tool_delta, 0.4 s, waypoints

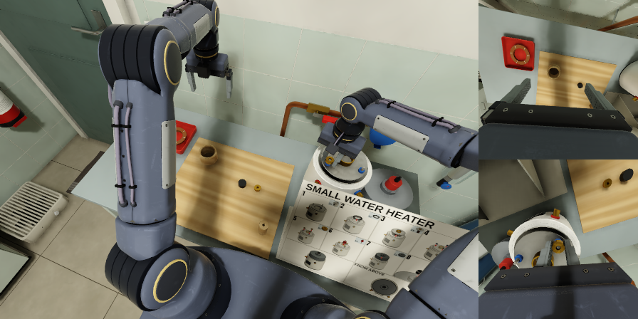R 281 607 412, 0 100 0, -82 0 57, 24. L -91 499 607, 0 100 0, 96 0 -27, 110. Base. Head 20 56. Camera 811, 0 83 56, 100 0 0

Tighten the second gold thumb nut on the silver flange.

R500500500500500608486 L500500500500500500500 B500500500 E499500
